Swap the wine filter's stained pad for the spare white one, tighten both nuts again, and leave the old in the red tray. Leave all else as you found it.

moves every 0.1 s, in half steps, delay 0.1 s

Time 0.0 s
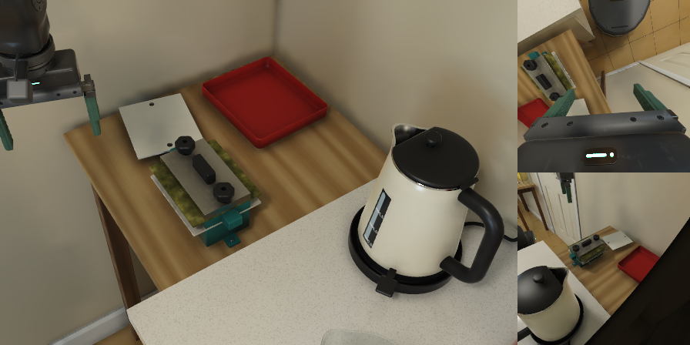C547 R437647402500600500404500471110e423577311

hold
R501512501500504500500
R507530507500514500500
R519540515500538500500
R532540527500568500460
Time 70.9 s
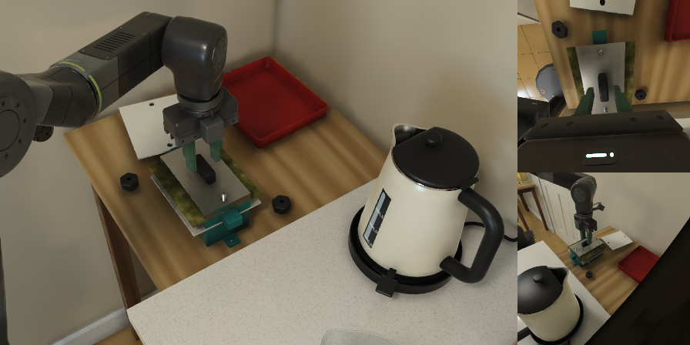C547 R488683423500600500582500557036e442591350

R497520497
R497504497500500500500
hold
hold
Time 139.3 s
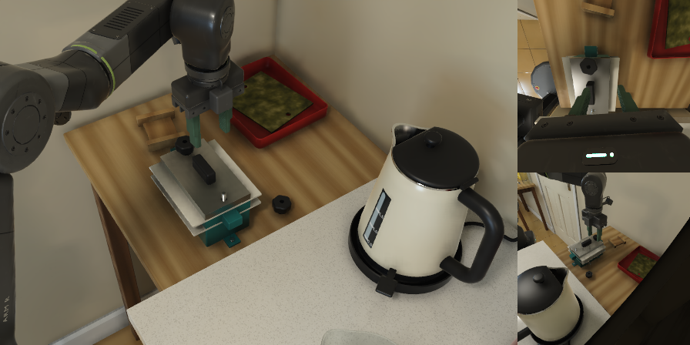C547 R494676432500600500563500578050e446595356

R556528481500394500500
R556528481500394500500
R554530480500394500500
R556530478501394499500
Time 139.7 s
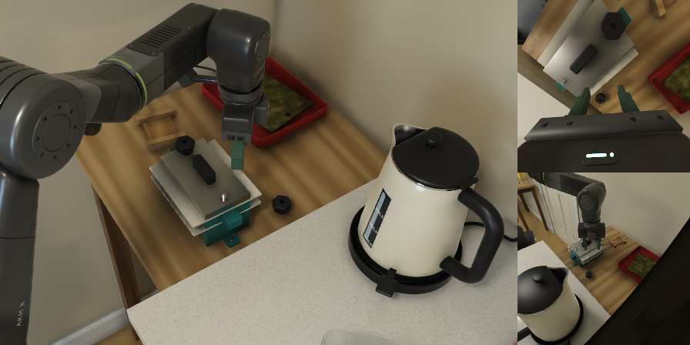C547 R506683428500600500488500599050e453598358

R554530480501396499500
R553530481500402500500
R548534484500418500500
R541540486500438500500
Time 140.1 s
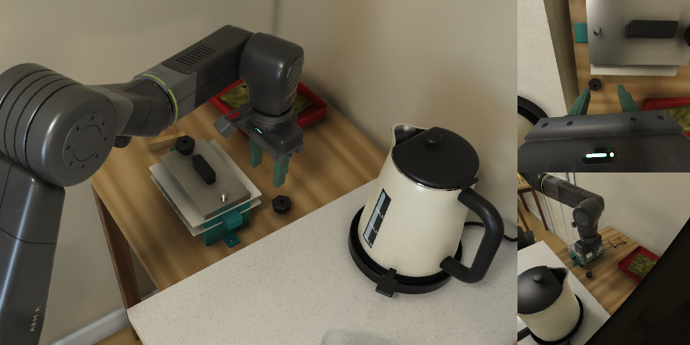C547 R518690424500600500424500564050e460602359

R522534491501464499500
R508526494501486499500
R500514497
hold
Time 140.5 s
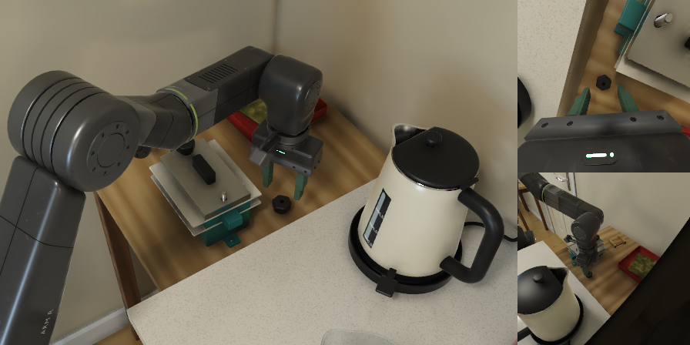C547 R523697423500600500411500545050e463605361

hold
hold
R497514497
R499530499
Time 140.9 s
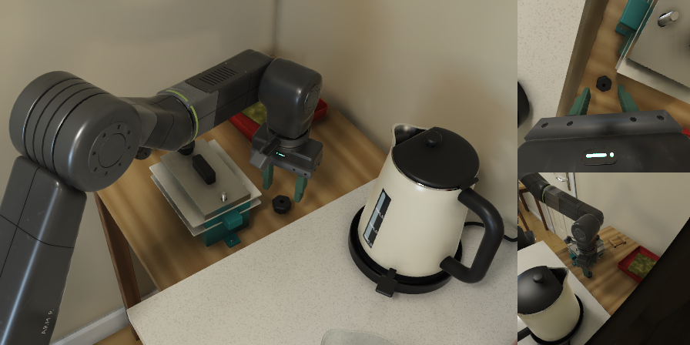C547 R523699423500600500411500545050e463605361

R499538499
R500536497
R498530496
R499524499
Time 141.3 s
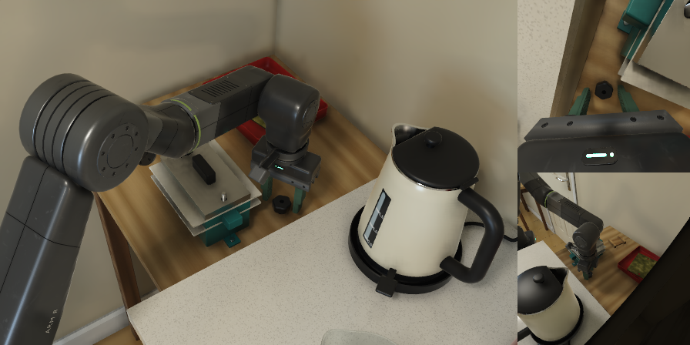C547 R523707423500600500411500545050e464607363

R499512499
hold
hold
R499498499500500500475
hold
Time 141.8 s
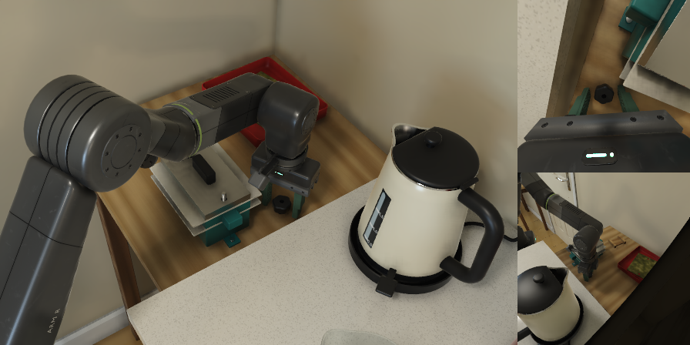C547 R523709423500600500411500545050e465608364

hold
hold
hold
hold
R500478497500496500500
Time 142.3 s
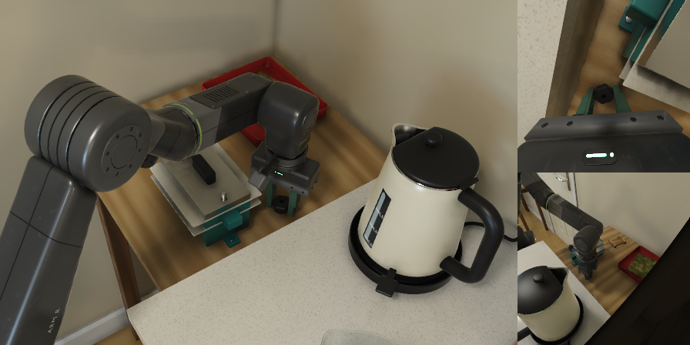C547 R523709423500600500411500545033e465608364

R498456496500486500500
R496440496500456500500
R494438497500424500500
R493438496500406500500
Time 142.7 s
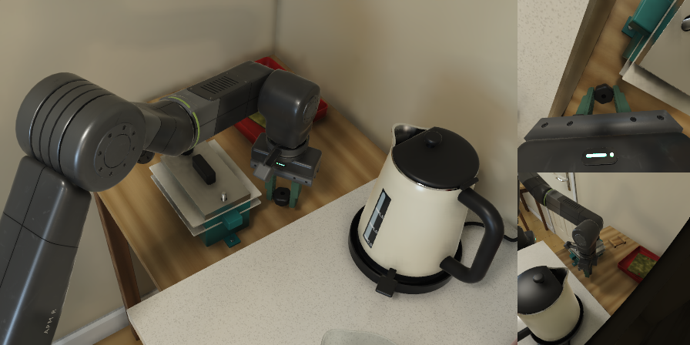C547 R522699423500600500403500523033e462604360

R488442492500398500500
R481446488500394500500
R475450485500394500500
R468458481500394500500
